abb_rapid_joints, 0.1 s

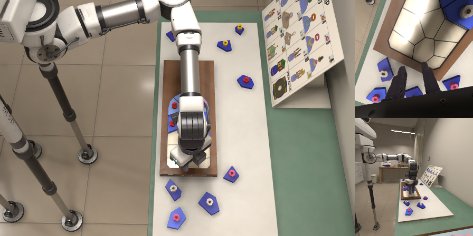R joints -30 95 100 113 89 80 140, 651 -194 75, 0 2 -100, 67 74 1, 28. Torso joints 619. Base. Camera 680 -727 1246, -6 50 -86, 99 11 0
MoveAbsJ [-29.8,95.5,100.0,112.6,88.7,79.5,140.1], vmax, fine, tool0;
g_MoveTo 28.4;
Set_torso [619.4];
Set_base [0.0,0.0,0.0];

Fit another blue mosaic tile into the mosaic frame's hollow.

MoveAbsJ [-21.2,93.6,99.6,108.4,89.6,80.3,141.9], vmax, fine, tool0;
Set_torso [625.0];
Set_base [-0.2,0.1,0.0];
